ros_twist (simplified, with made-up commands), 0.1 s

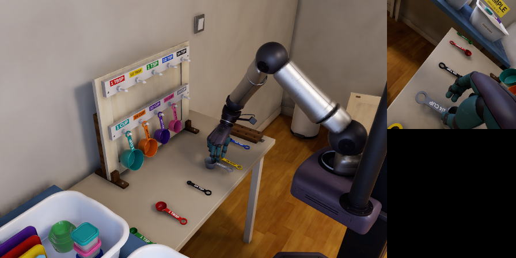R 490 108 72, 0 0 -100, -13 99 0, 26, tips 15 27 125, 23 68 125, 6 68 126, -10 40 66, -22 39 59. Base. Camera -231 987 904, 60 -60 -52, -70 -71 1

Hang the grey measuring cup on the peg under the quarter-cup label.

twist: {linear: {x: -0.005, y: 0.008, z: -0.073}, angular: {x: 0.00, y: 0.00, z: 0.00}}
gripper: {position: 0.026}
thumb: {thumb_x: 0.000, thumb_y: 0.000, thumb_z: 0.000}
index: {index_x: 0.000, index_y: 0.000, index_z: 0.000}
middle: {middle_x: 0.000, middle_y: 0.000, middle_z: 0.000}
ring: {ring_x: 0.000, ring_y: 0.000, ring_z: 0.000}
little: {little_x: 0.000, little_y: 0.000, little_z: 0.000}
cmd_vel: {linear: {x: 0.000, y: 0.000}, angular: {z: 0.00}}
